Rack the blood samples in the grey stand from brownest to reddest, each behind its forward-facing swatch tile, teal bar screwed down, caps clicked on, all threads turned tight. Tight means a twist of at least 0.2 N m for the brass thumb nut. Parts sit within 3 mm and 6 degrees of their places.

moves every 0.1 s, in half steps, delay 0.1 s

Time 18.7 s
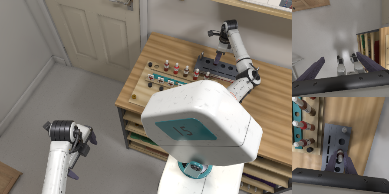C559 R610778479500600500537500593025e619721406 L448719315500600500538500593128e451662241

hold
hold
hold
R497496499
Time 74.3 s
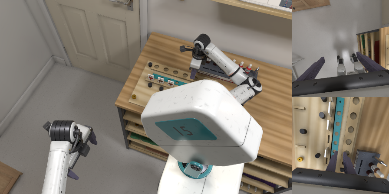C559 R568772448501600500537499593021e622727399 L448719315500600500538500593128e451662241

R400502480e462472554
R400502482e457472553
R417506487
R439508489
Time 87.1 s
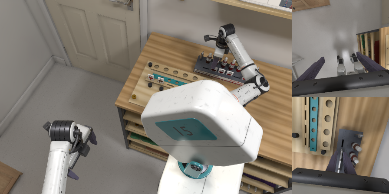C559 R597772465500600500537500593021e625722398 L448719315500600500538500593128e451662241

R391500474
R393502474
R393502474
R393504474
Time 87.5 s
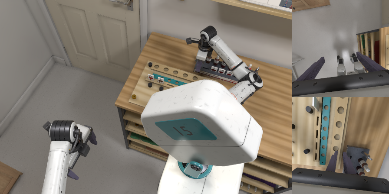C559 R576772460501600501537499593021e621723403 L448719315500600500538500593128e451662241

R393502474
R391502474
R391502474
R391502474
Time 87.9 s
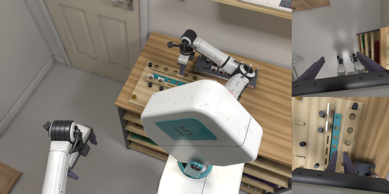C559 R553772454501600500537499593021e613719412 L448719315500600500538500593128e451662241

R394502476
R412506480
R433510485
R464508494
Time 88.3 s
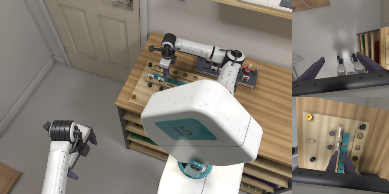C559 R529774449502600500537499593021e598703425 L448719315500600500538500593128e451662241

R487502500
hold
hold
hold
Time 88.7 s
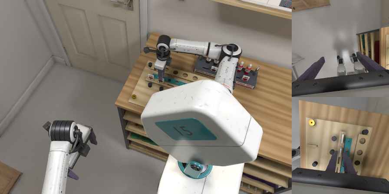C559 R526774448500600500537500593021e597702425 L448719315500600500538500592128e451662241

R500500500
R500510500
R500528500
R500536500
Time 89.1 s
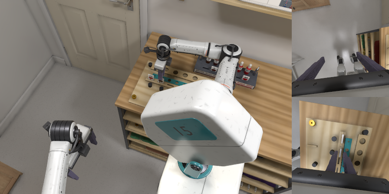C559 R526776448500600500537500593021e597702426 L448719315500600500538500593128e451662241

R498534501
R498522501
R499510498
hold
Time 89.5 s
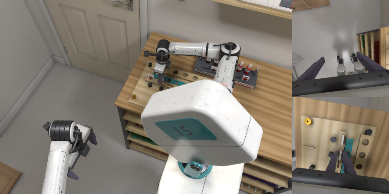C559 R526782448500600500537500593021e596700426 L448719315500600500538500593128e451662241

R500500500
R500500500500500500478
hold
hold
hold
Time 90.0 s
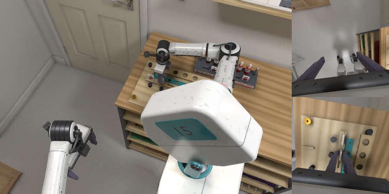C559 R526782448500600500537500593021e596701426 L448719315500600500538500593128e451662241

hold
hold
R500482500
R500454500
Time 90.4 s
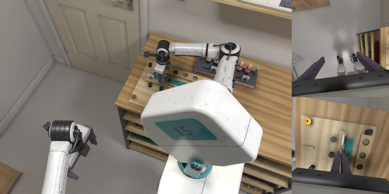C559 R526782448500600500537500593004e596701426 L448719315500600500538500593128e451662241

R517442507e521526488
R548452517e536546477
R577474526e547562465
R591492530e549560458
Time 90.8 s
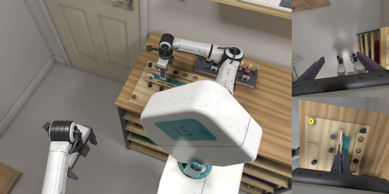C559 R533771451499600500536500593004e604711421 L448719315500600500538500593128e451662241

R598504532499500498500e546550456
R600506533e541538458
R599506533e536528462
R599506533e532518465
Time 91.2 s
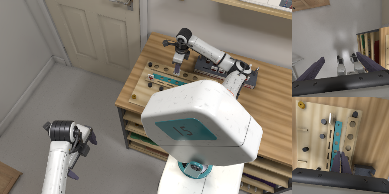C559 R554771457499600500537501593004e613721411 L448719315500600500538500593128e451662241

R599508533
R599506533
R599506533
R597506534
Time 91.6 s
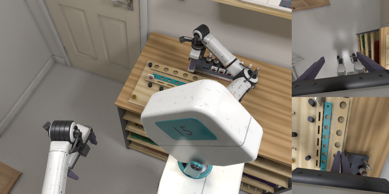C559 R575772465499600499537501593004e619723405 L448719315500600500538500593128e451662241

R587508531
R570510524
R545510514
R519506506
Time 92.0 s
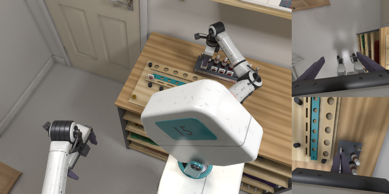C559 R593774470499600499537501593004e621722402 L448719315500600500538500593128e451662241

hold
hold
hold
R498502501
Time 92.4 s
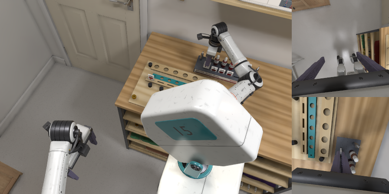C559 R594775471500600500537500593004e621722402 L448719315500600500538500593128e451662241

R499504503
R499506503
R500506500
R500506500
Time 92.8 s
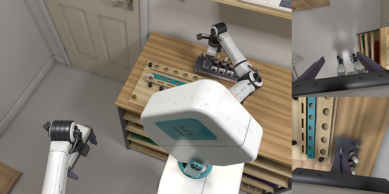C559 R594776471500600500536500593004e621722403 L448719315500600500538500593128e451661241

R500506500
hold
hold
hold
R500512500
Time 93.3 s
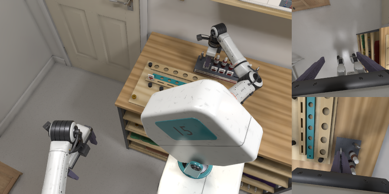C559 R594777471500600500537500593004e621723402 L448719315500600500538500593128e451662241

R500524500
R500522500
R500512500500500500517
R500506500
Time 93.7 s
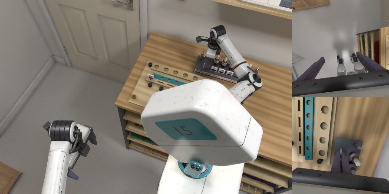C559 R594781471500600500536500593004e621723402 L448719315500600500538500593128e451662241

hold
hold
hold
hold
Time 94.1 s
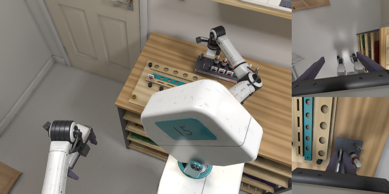C559 R594781471500600500536500593021e621724402 L448719315500600500538500593128e451662241

R497494499
R493472498
R482450496
R452454489
R424472482
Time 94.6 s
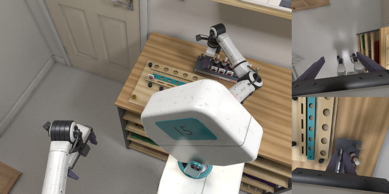C559 R591774470500600500537500593021e620722404 L448719315500600500538500593128e451661241

R409488481
R404498480
R404502479
R404502479
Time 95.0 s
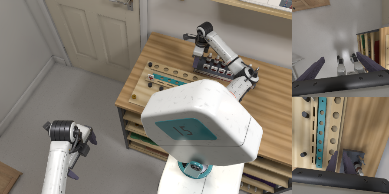C559 R573772467501600500537500593021e617721408 L448719315500600500538500593128e451661241

R404502479
R404502479
R404502479
R404500479
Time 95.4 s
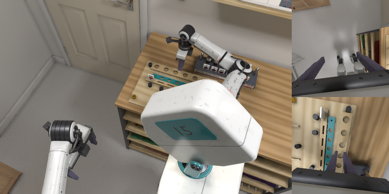C559 R549772461501600500537500593021e607714418 L448719315500600500538500593128e451661241

R402500479
R402502481
R404502480
R407502482
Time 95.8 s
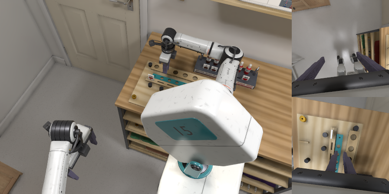C559 R528773457501600500536500593021e593696428 L448719315500600500538500593128e451661241

R421506485e421418517
R441508489e441458508
R468508492
R487502498
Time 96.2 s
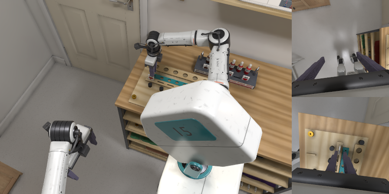C559 R512774454501600500537500593021e579683430 L448719315500600500538500593128e451662241

hold
hold
R500518500
R500536500
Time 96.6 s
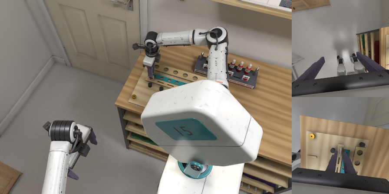C559 R512774454500600500537500593021e579683430 L448719315500600500538500593128e451662241

R500538500
R500530500
R500516500
hold
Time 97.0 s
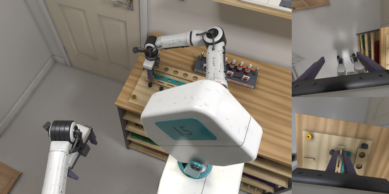C559 R512782453500600499536500593021e576683431 L448719315500600500538500593128e451662241

R501500502
R501500502500500500478
R500500500
hold
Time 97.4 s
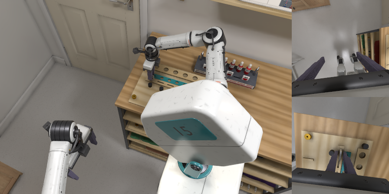C559 R512782454500600500536500593021e576683431 L448719315500600500538500593128e451662241

hold
hold
hold
R500494500
R500468500
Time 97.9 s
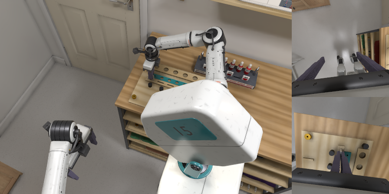C559 R512782454500600500536500593004e576683431 L448719315500600500538500593128e451662241

R506444500
R537444498
R570460495
R590484492e600630471
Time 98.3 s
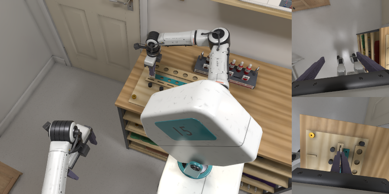C559 R517771453499600500536500593004e590692428 L448719315500600500538500593128e451662241

R599500491
R606506493
R606504493
R609504492e564546442
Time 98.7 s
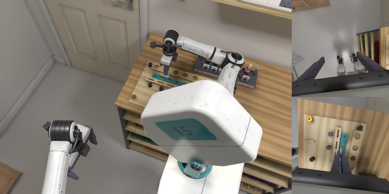C559 R538770452498600500536501593004e607719416 L448719315500600500538500593128e451662241

R607504492e564524442
R606504493
R606504493
R608504494
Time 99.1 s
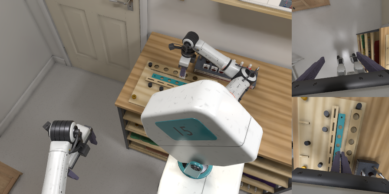C559 R561771450499600500536500593004e619726402 L448719315500600500538500593128e451662241

R606502493
R606502493
R606502493
R604504494
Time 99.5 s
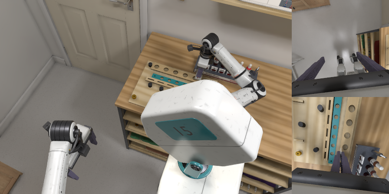C559 R582772448499600500536500593004e626728392 L448719315500600500538500593128e451662241

R604504494
R604502494
R604502494e516502456
R604502494e512502462
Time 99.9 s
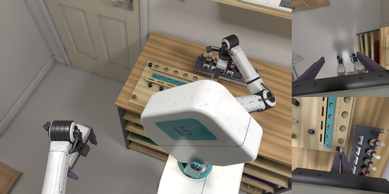C559 R608772446500600500536501593004e633727378 L448719315500600500538500593128e451662241

R602504496e515492469
R598502508
R591502523
R563506540
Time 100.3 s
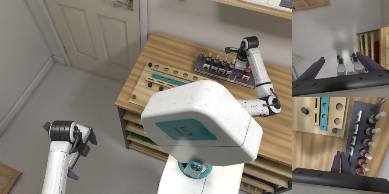C559 R630773447499600499536501593004e636724375 L448719315500600500538500593128e451662241

R534508548
R512506534
R502502512
hold
